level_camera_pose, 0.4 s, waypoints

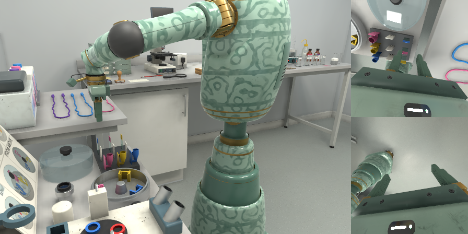R 328 193 1688, 0 100 0, 41 0 91, 110. L -279 323 932, -2 100 -1, -39 0 92, 38. Base. Camera 483, 0 33 94, 100 -1 0
R582548672500600500541500591110 L430581483498600499461500592038 B500500500

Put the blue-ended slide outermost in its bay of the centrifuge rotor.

L428595479498600499457500591038
